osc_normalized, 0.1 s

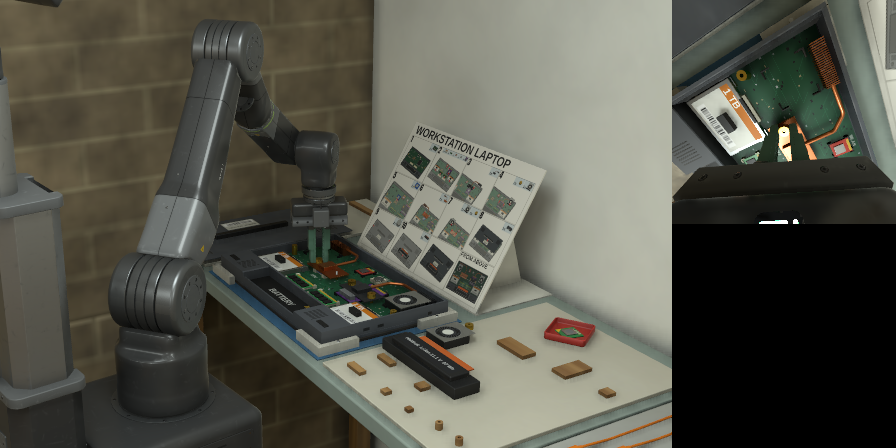R 560 253 41, 0 0 -100, 87 -50 0, 14. Base. Camera -621 -1328 827, 58 74 -34, 79 -61 1

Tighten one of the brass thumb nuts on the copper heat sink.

[0.000, 0.000, 0.000, 0.000, 0.000, 0.000, 1.00, 0.000, 0.000, 0.000]
